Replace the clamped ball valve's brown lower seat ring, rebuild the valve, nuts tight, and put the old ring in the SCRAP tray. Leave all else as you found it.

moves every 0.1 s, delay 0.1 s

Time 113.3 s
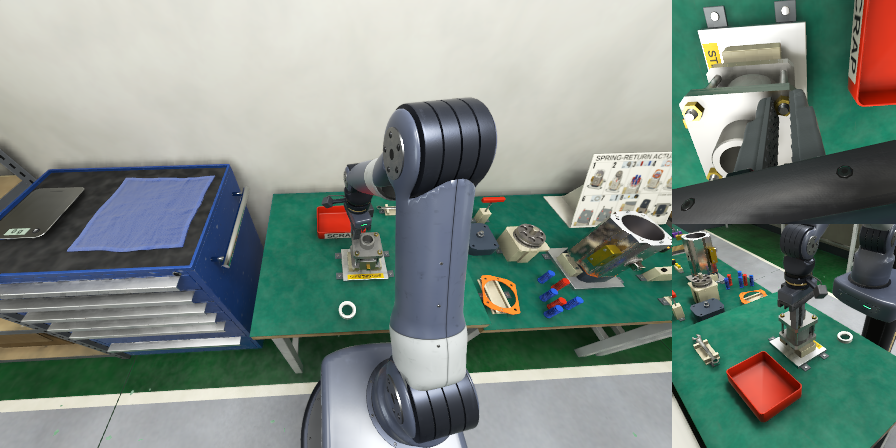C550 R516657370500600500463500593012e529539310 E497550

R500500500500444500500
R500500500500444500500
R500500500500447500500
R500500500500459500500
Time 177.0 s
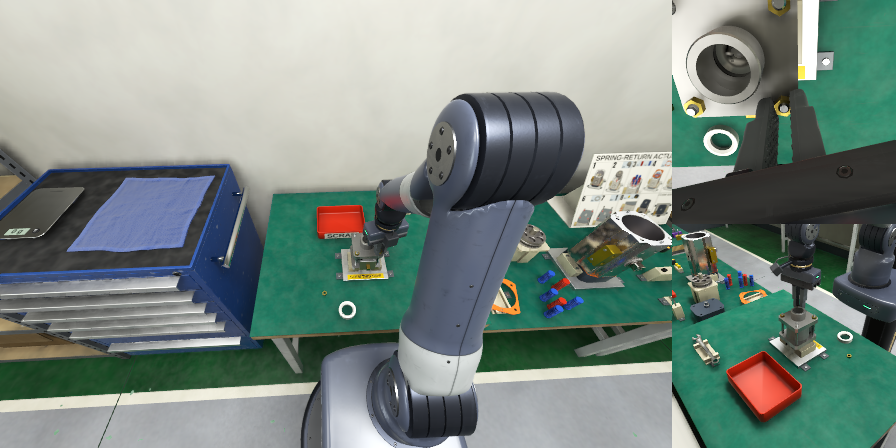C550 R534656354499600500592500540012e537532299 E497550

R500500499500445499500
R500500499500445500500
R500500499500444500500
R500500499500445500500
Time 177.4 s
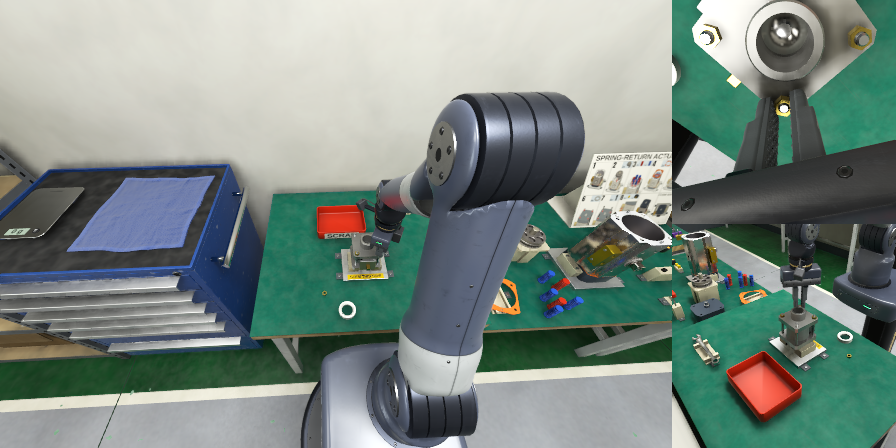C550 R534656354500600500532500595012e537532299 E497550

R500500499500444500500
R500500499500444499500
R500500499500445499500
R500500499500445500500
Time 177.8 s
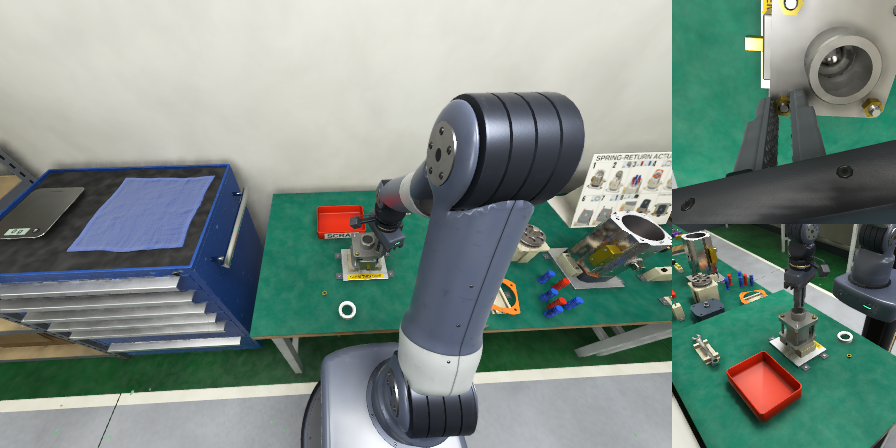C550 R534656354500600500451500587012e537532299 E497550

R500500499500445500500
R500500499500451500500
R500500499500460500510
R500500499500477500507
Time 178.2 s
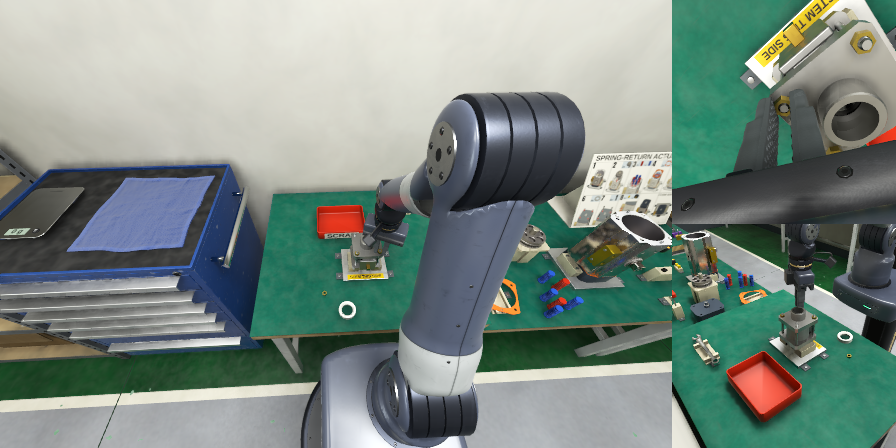C550 R534656354500600500404500530014e537532299 E497550

R500499500500492500500
hold
hold
R501500500
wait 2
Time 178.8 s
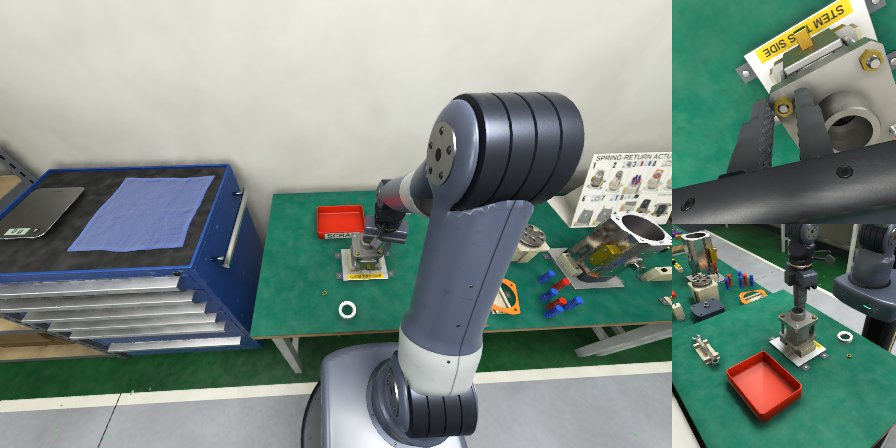C551 R531658352500600500402500517019e534534297 E497550

hold
R500500499500523500500
R500500499500546500500
R501499499500554500500
R501499500500555500500
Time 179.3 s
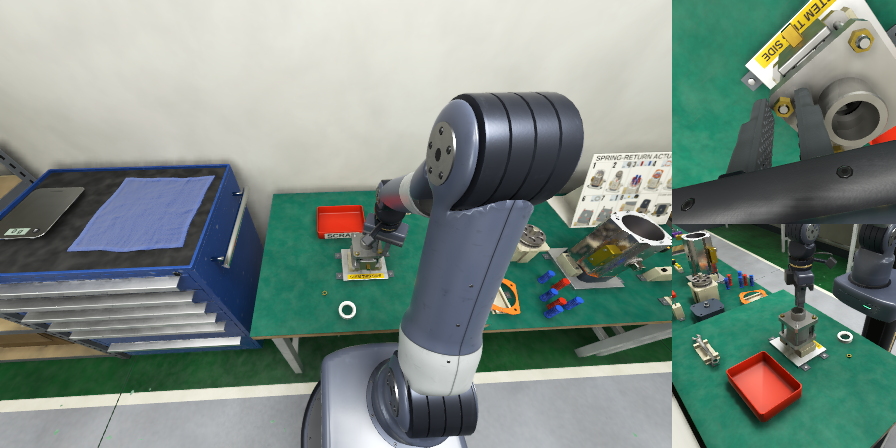C550 R534656354500600500412500548019e537532299 E497550

R500500500500556500500
R500500499500555501500
R500500499500556501500
R501499500500556500500
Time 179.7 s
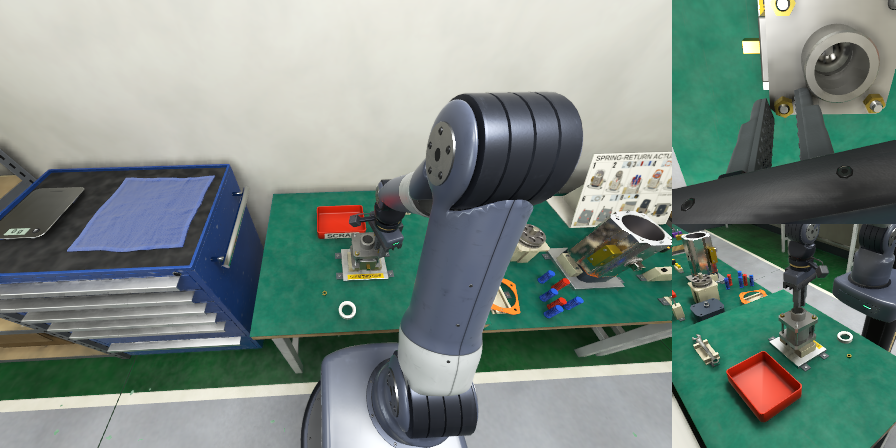C550 R534656354500600500477500597019e538532299 E497550

R501499500500556500500
R500500499500555500500
R500500499500555500500
R500500500500555500500
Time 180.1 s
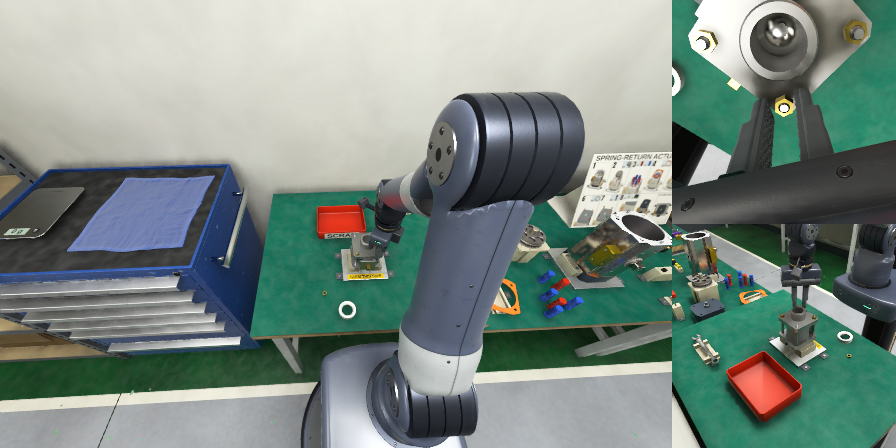C550 R534656354500600500556500583019e537532299 E497550

R501499500500555501500
R501500499500556501500
R500500499500556500500
R500500500500555500500
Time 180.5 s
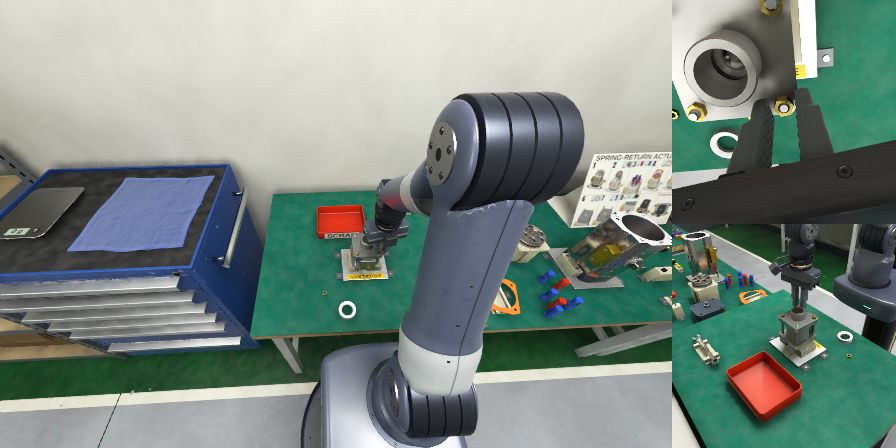C550 R534656354499600500599501513019e538532299 E497550

R500499500500555500500
R501499499500555500500
R501500499501556500500
R500500499501556501500
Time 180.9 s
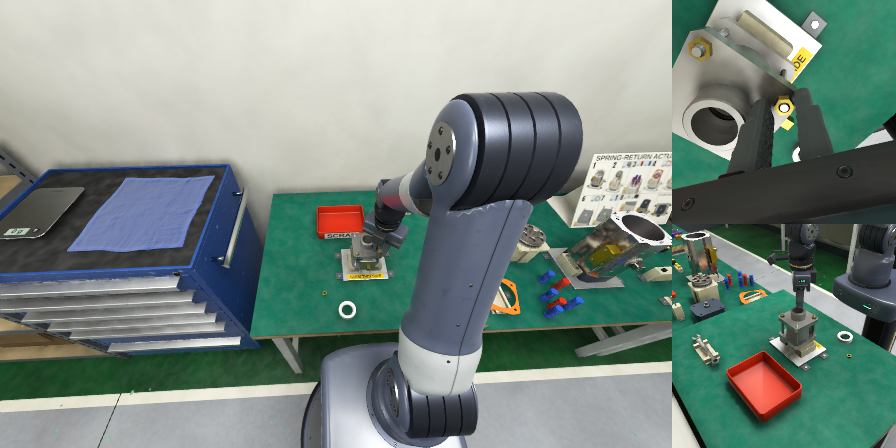C550 R534656354500600500577500436019e537532299 E497550

R500499500500556501500
R501499500500555500500
R501500500500555500500
R500500499500554501500
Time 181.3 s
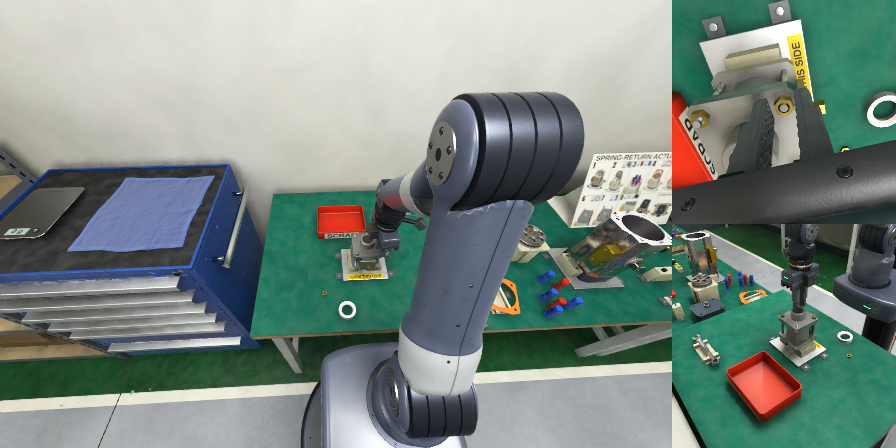C551 R531658352500600500503500400019e534534297 E497550

R500500499500549501500
R500499499500540500500
R501499500500523500500
hold
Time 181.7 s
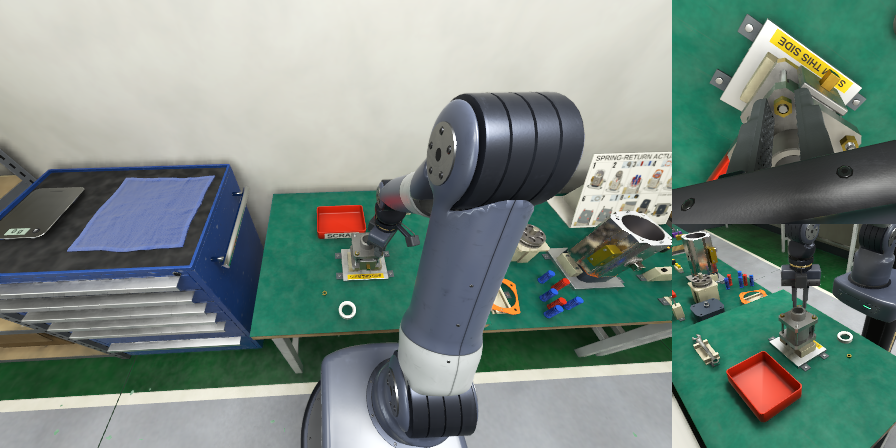C550 R534656354500600500437500422019e538532299 E497550

R500500500500501500500
R500500499500500500490
hold
hold
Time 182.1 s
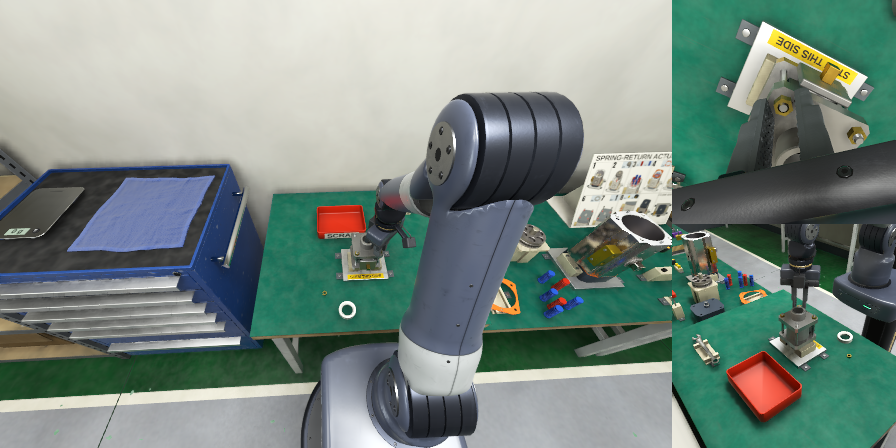C550 R534656354499600500432500427019e538532299 E497550

hold
R500500499500496500500
R500500499500477500497
R500499499500456500497
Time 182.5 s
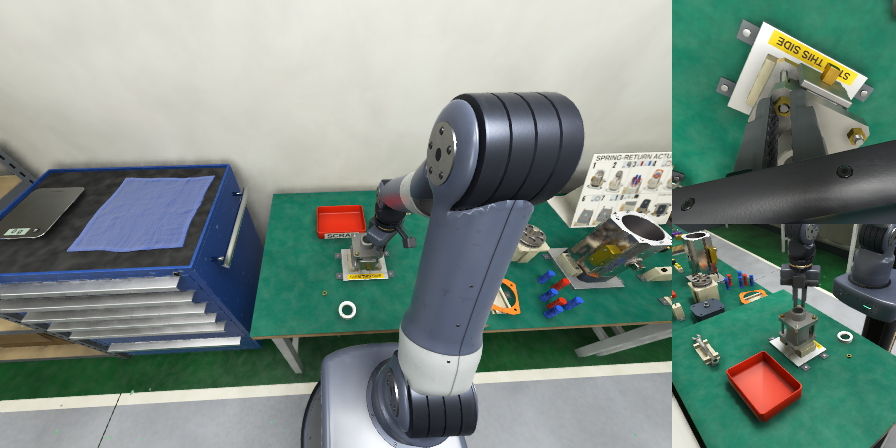C550 R534656354500600500433500425013e538532299 E497550

R500499499500446500497
R500499499500444500506
R500499499500445500500
R500500499500445500500
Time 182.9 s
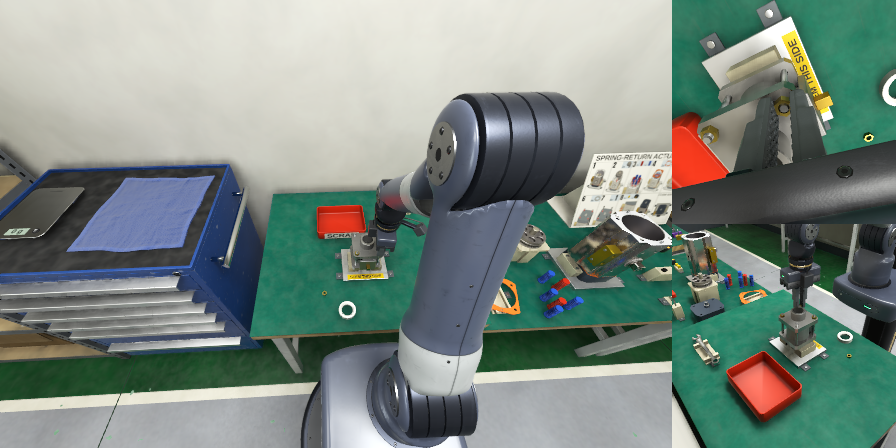C550 R534656354500600500501500400012e538532299 E497550

R500500499500445500500
R500500499500445500500
R500500499500444500500
R500499499500445500500
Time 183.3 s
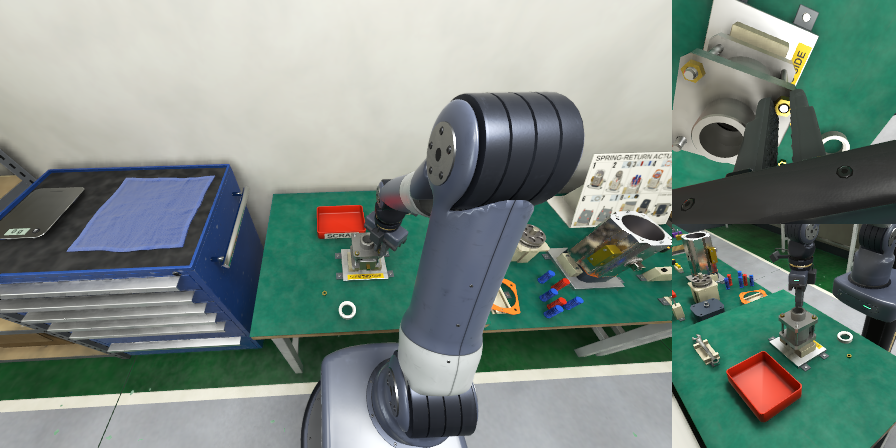C550 R534656354499600500574500433012e538532299 E497550

R500499499500444500500
R500499499500445500500
R500499499500444500500
R500499499500444500500
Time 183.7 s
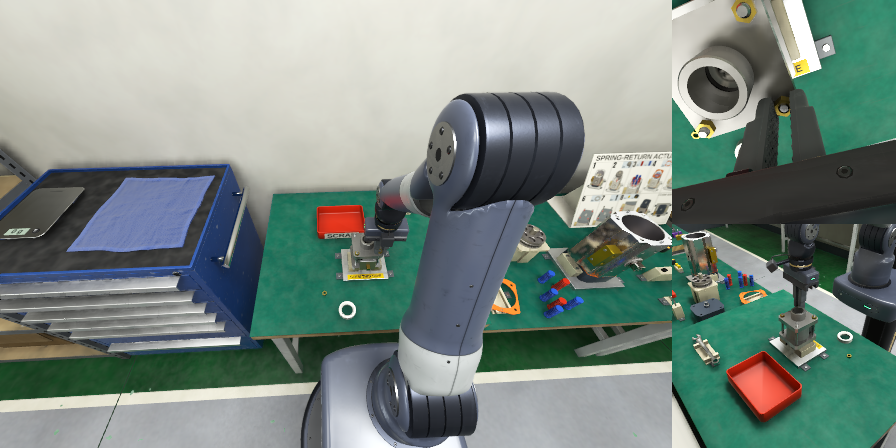C550 R534656354500600500600501510012e537532299 E497550

R500499499500445500500
R500499499501445500500
R500499499501444500500
R500500499500444499500
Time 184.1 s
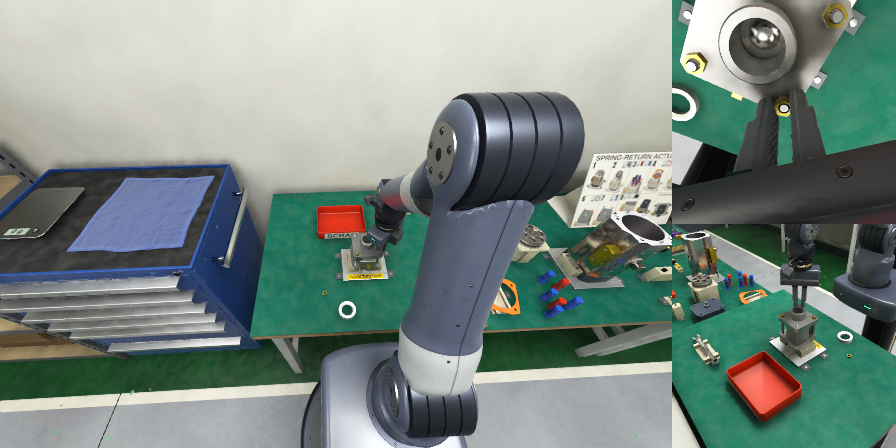C550 R534656354499600500560500580012e538532298 E497550

R500500499500444499500
R500500499500444500500
R500499499500445500500
R500499499500445500500
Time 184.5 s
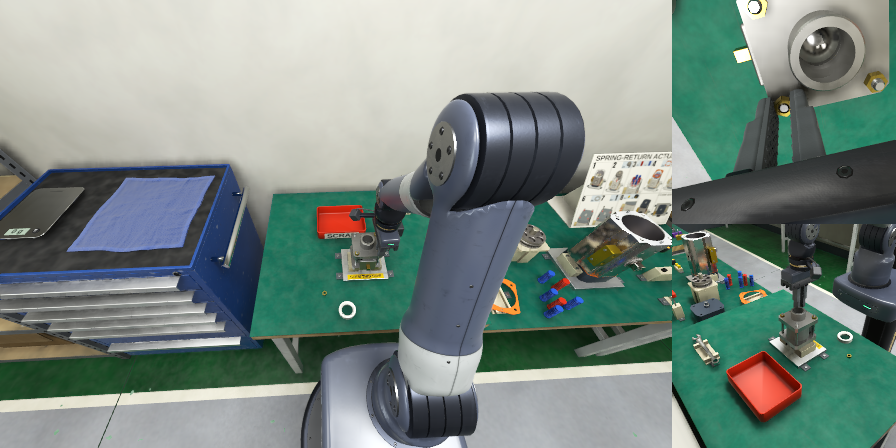C550 R534656354500600500480500598012e537532299 E497550

R500499499500445500500
R500499499500446500500
R500499499500452500500
R500499499500461500510
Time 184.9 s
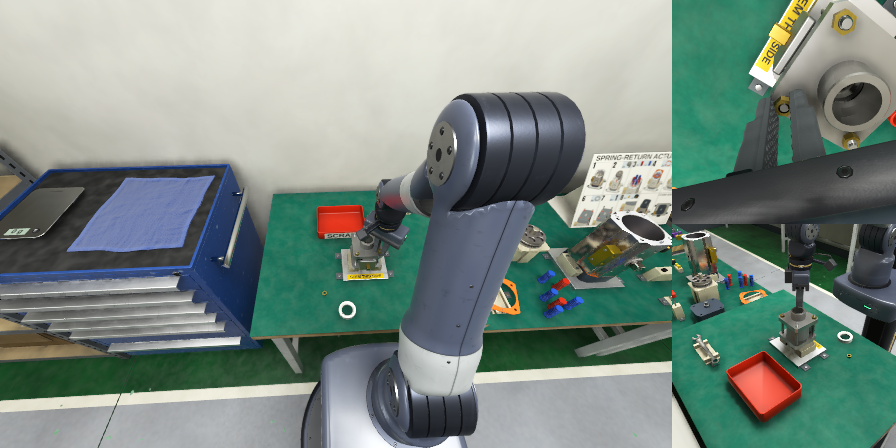C550 R534656354500600500414500551012e537532298 E497550

R500499499500476500507
hold
hold
R501500500
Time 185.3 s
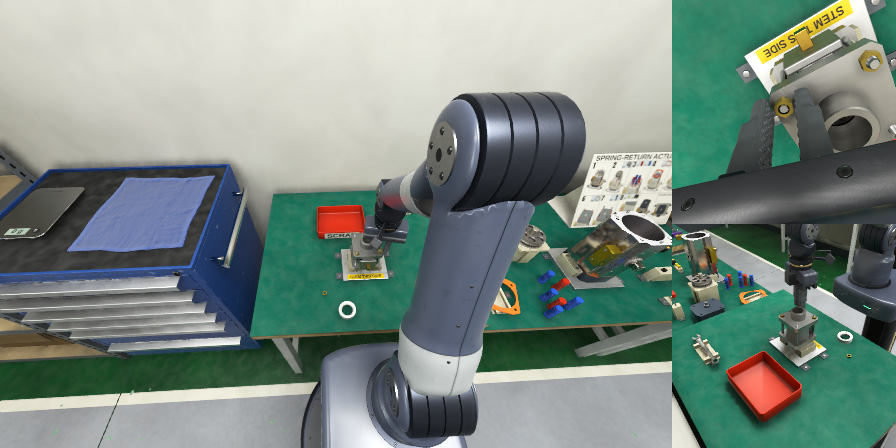C551 R531657352500600500401500517019e534534297 E497550

hold
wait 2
R500500500500523500500
R500500500500546500500
R500499499500555500500
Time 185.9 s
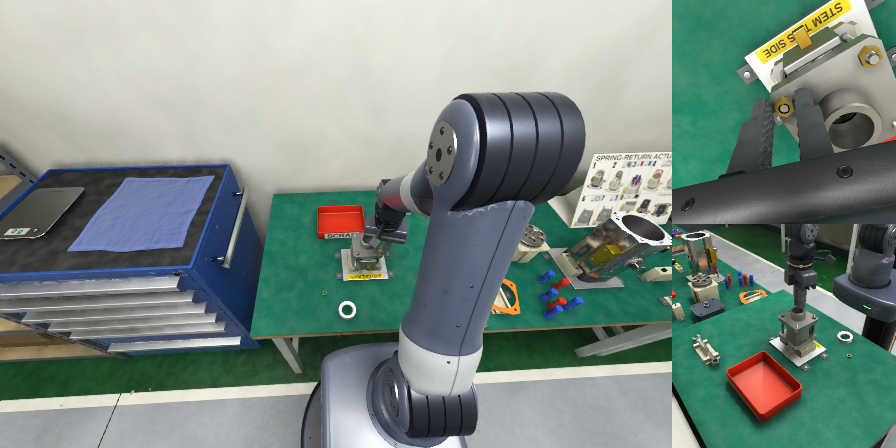C550 R534656354500600500404500529019e538532299 E497550

R501499499500556500500
R501500499500556500500
R500500500500556500500
R500500500500555500500
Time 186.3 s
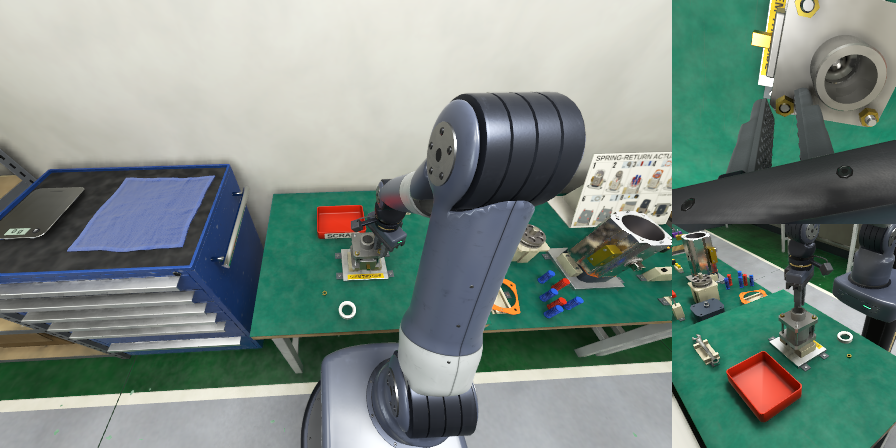C551 R531658352500600500458500591019e534534297 E497550

R500499500500555501500
R501499499500555501500
R501500499500556500500
R500500499500556500500
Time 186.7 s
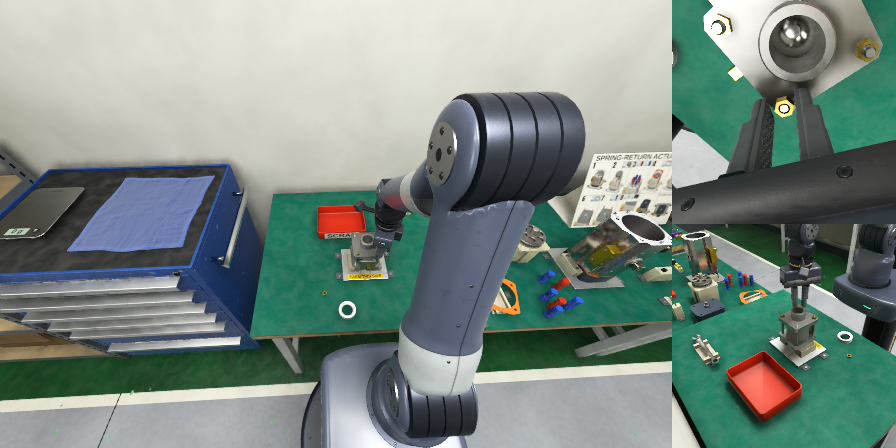C550 R534656354499600500538500593019e538532298 E497550

R500500500500556500500
R501499500500555500500
R501499499500555500500
R500500499500556500500
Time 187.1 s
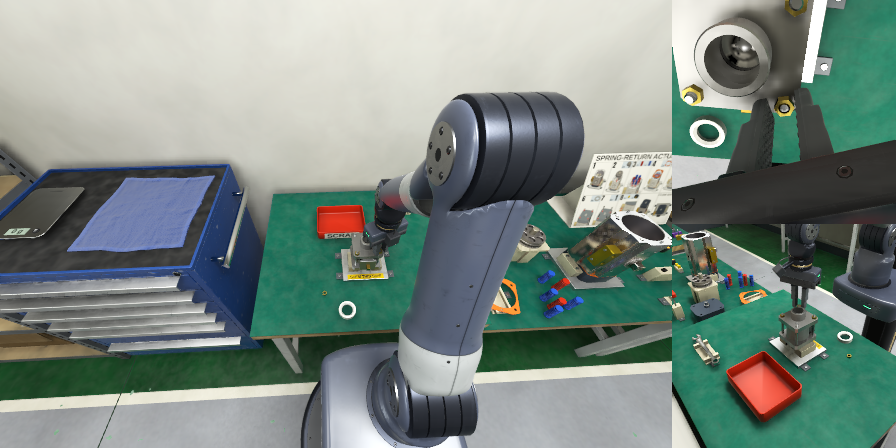C550 R534656354500600500594500534019e537532299 E497550

R500500500500556501500
R500500500501555501500
R501499499500555500500
R500499499500555500500
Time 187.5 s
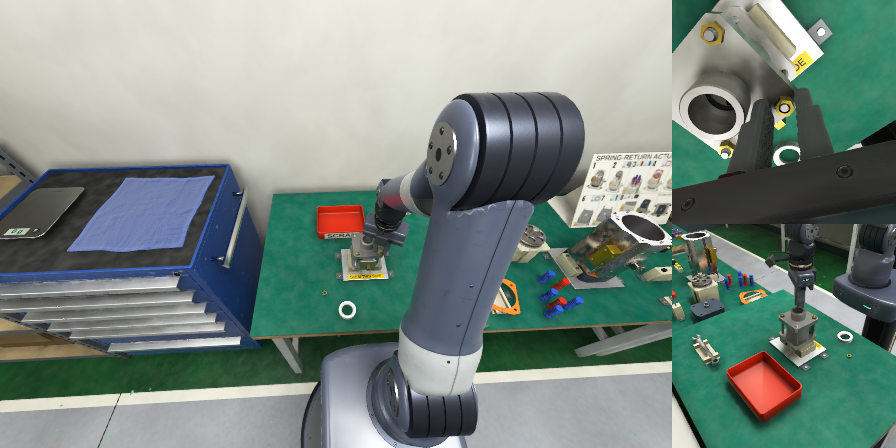C550 R534656354500600500588501453019e538532298 E497550

R500500500500555500500
R500500500500555500500
R501500500500556501500
R501499499501555501500
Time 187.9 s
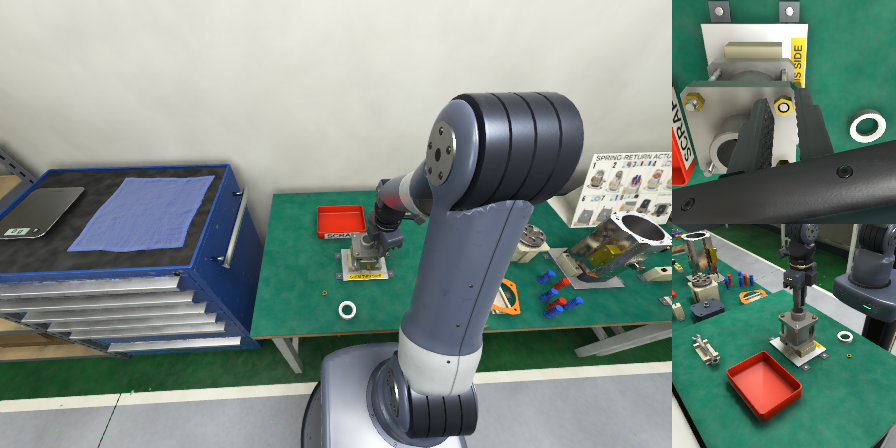C551 R531658352500600500524500403019e533534297 E497550

R501499499500555500500
R500500499500548500500
R500500500500540500500
R500499500500523500500
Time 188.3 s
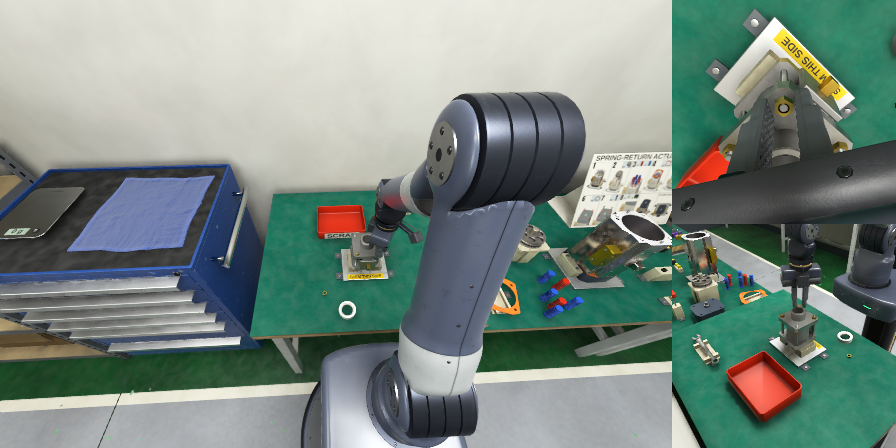C550 R531658352500600500448500415019e534534297 E497550

R500499500500508500500
R501500499
R501500499500500500490
hold
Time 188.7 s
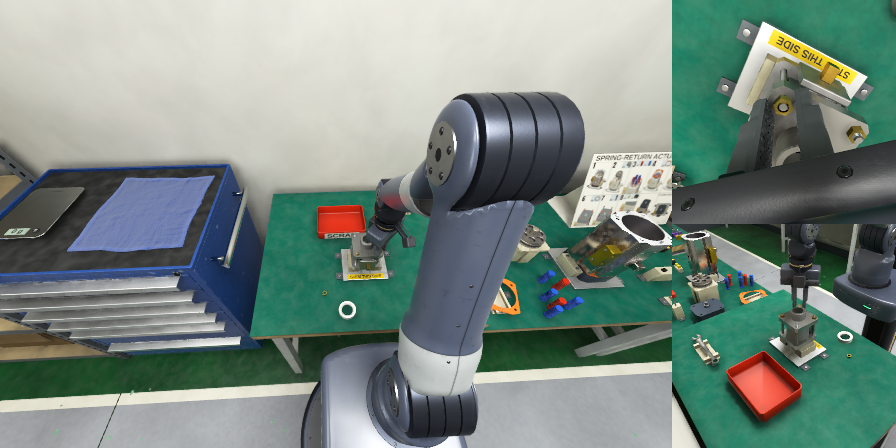C550 R534656354500600500432500427019e537532299 E497550

hold
hold
R500500499500496500500
R500500499500477500497
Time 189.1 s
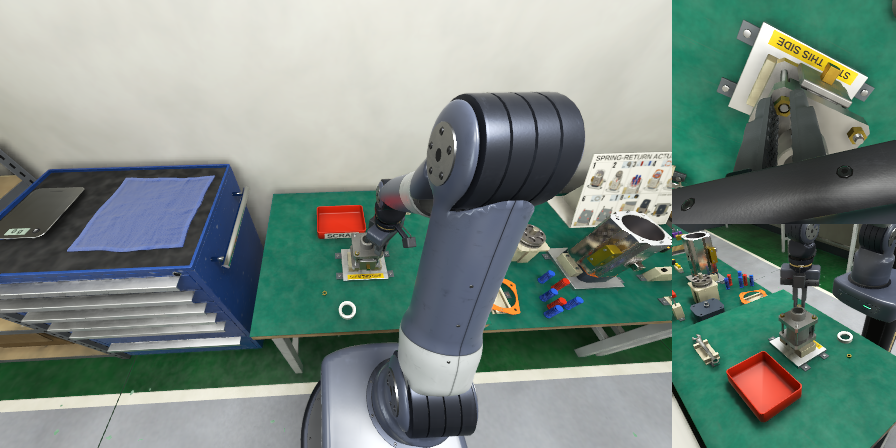C550 R534656354500600500432500427013e537532299 E497550

R500500499500456500497
R500500499500446500497
R500500499500445500506
R500500499500444500500
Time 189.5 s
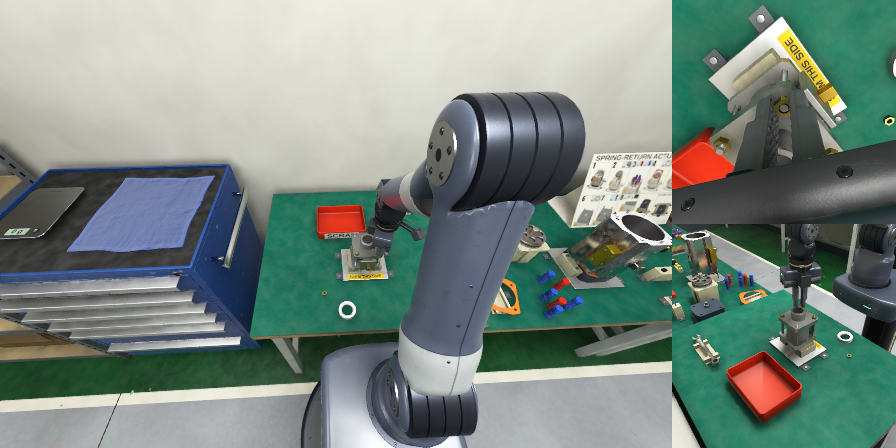C550 R534656354500600500479500402013e537532298 E497550

R500500499500444500500
R500500499500445500500
R500500499500445500500
R500499499499444499500
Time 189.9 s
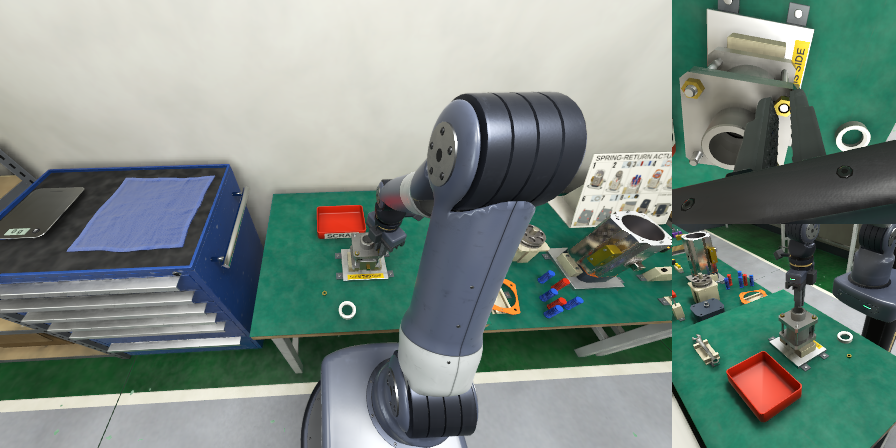C550 R534656354500600501559501419012e538532298 E497550

R500499499499445499500
R500499499500444500500
R500498499500447500500
R500498499500455500500
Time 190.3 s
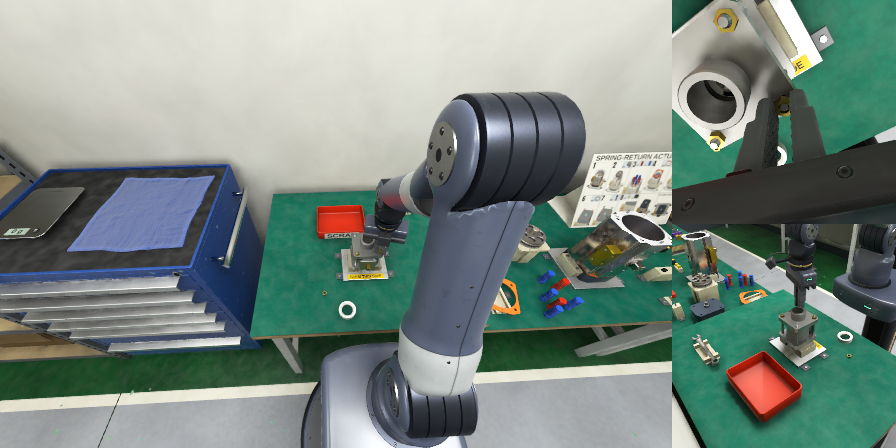C550 R534655354500600500599500489012e538532298 E497550

R500498499500466500500
R500499499500481500500
R501499500500493500500
hold
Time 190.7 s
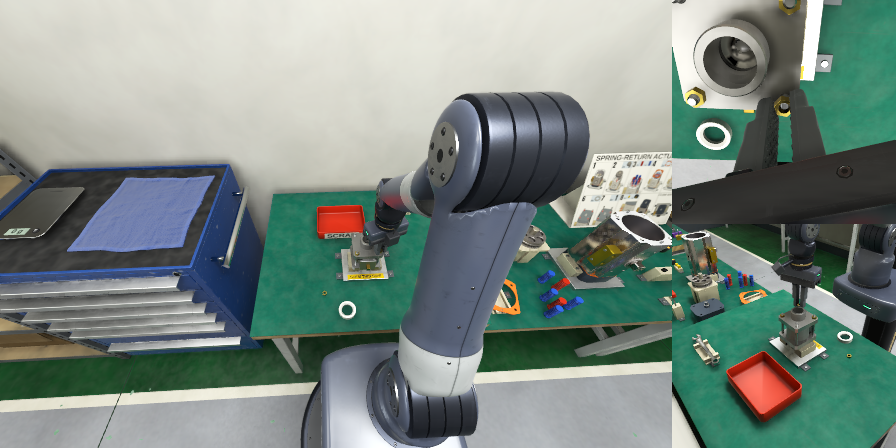C550 R534655354500600500592500540012e537532298 E497550

hold
R502493494500502500500
R505487485500504500500
R512492469500507500500
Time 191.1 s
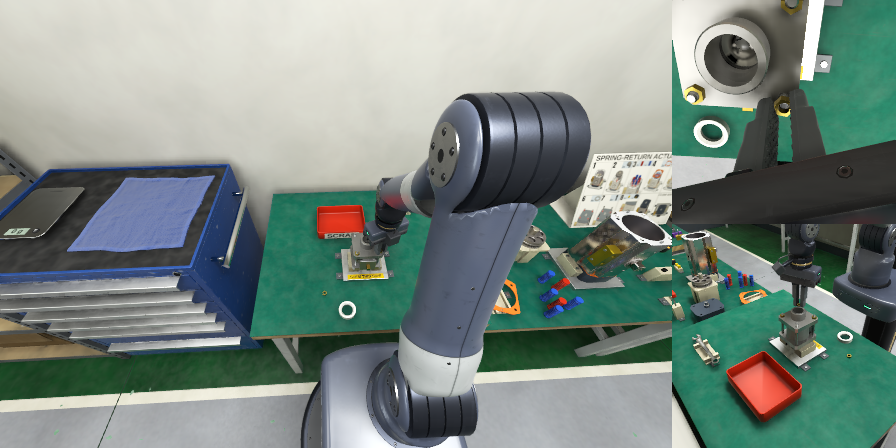C550 R535654353500600500592500540013e538531296 E497550

R517504459500510500500
R518519458500512500500
R516530462500512500500
R512540471499511500500
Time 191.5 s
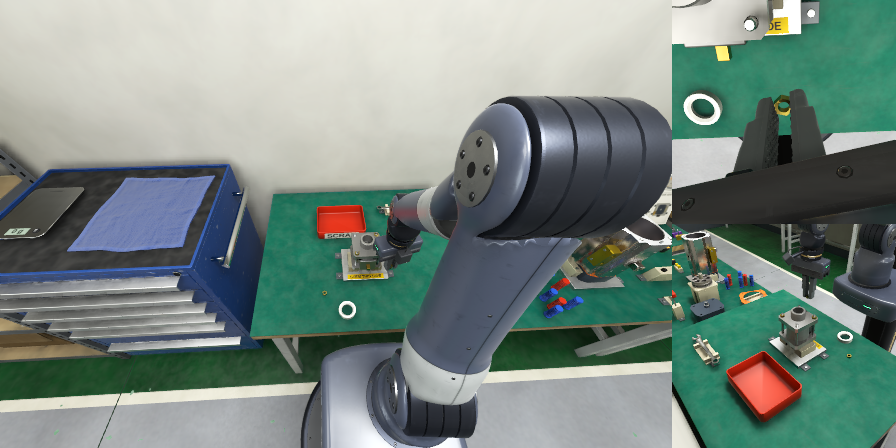C550 R537657337499600501596500526012e536530286 E497550

R508547479499510500500
R505549488500509500500
R503546493501508500500
R502536496500505500500
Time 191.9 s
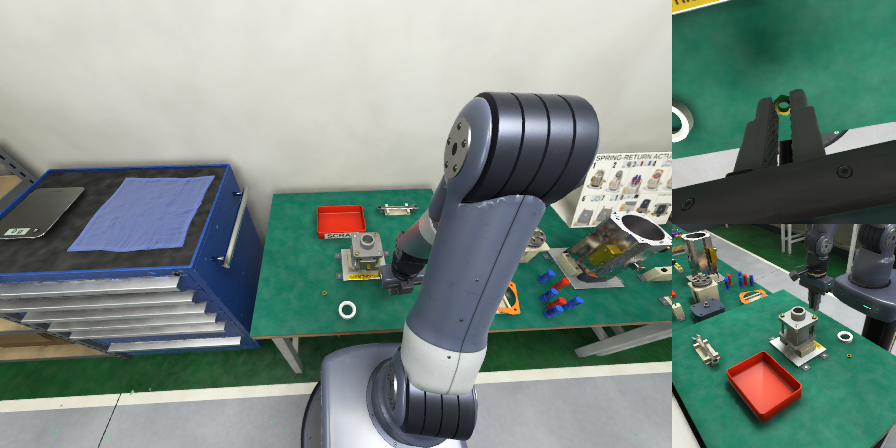C550 R541677327499600500599501511012e539537303 E497550

R501524499500503500500
R500515500
R500511500
R500506500
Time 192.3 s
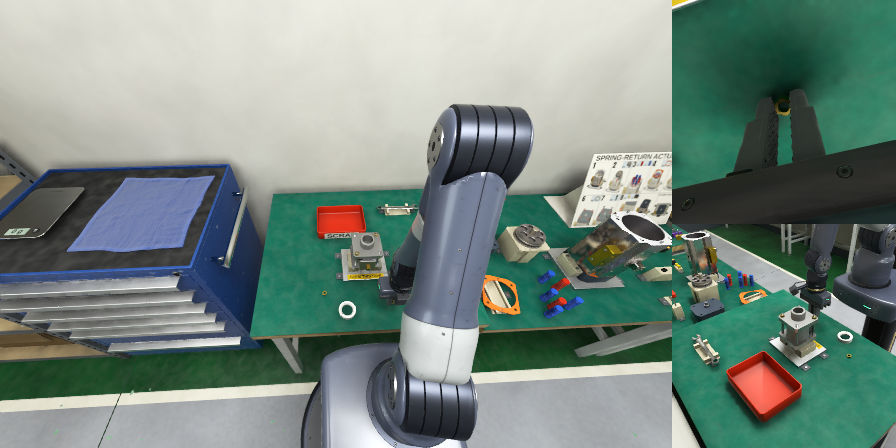C550 R545687327500600500600500506012e545544318 E497550

hold
hold
R500500500
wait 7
R500500500500500500510
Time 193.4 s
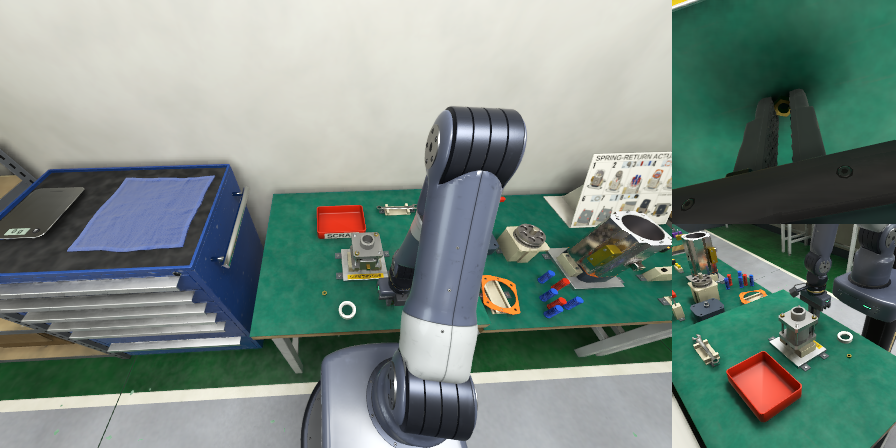C550 R542690326500600500600500505012e541547318 E497550

R500500500500500500507
hold
hold
R501497499
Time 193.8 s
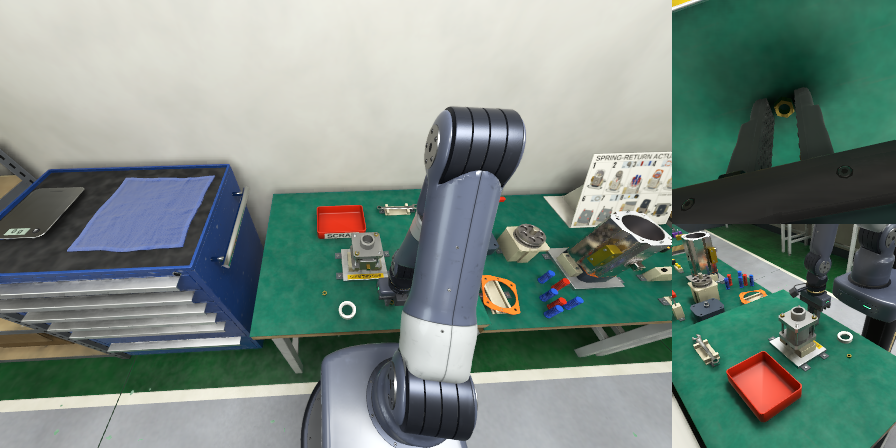C550 R545688327500600500600500506019e545545320 E497550

R501488499500502500500
R500477500500507500500
R499464502500519500500
R499455505500530500500
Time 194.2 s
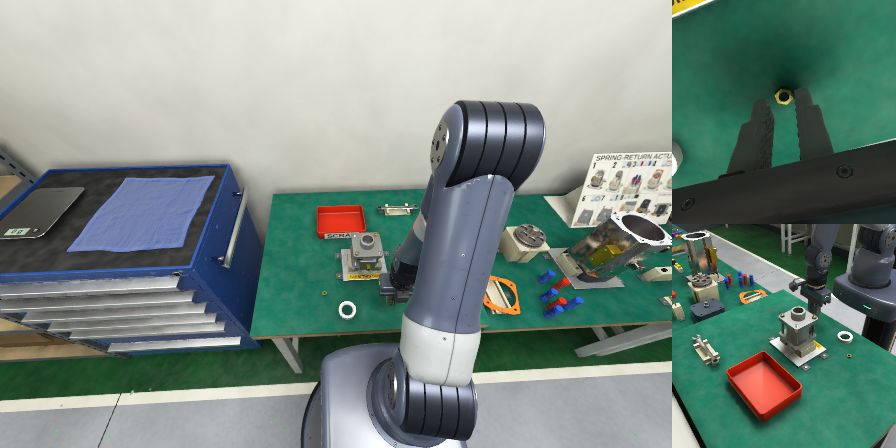C550 R545681327500600500600500498019e544541314 E497550

R497451510500538500500
R496453517500542500500
R494457525500547500500
R492462532500551501500
